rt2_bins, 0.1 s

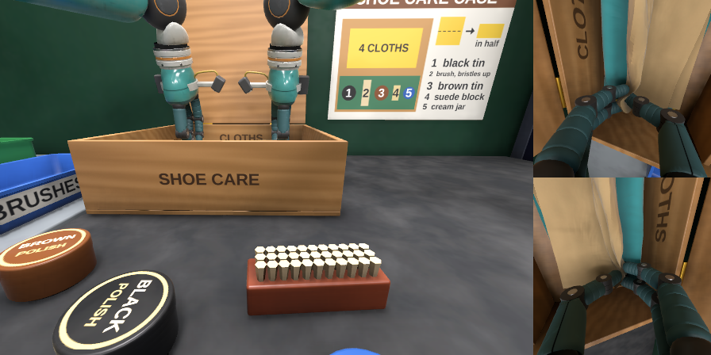R 657 -31 59, 33 0 -94, 94 0 33, 0, tips 0 -9 142, 12 9 145, -12 4 145. L 656 160 61, 34 0 -94, -94 0 -34, 0, tips 0 10 143, 12 2 145, -12 -1 141. Base. Head 0 17. Camera 182 0 124, 96 0 -29, 0 -100 0

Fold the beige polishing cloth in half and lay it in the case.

0 128 128 127 128 128 128 255 128 128 128 128 128 128 128 128 128 128 128 128 128 128 128 255 128 128 128 128 128 128 128 128 128 128 128 128 128 128
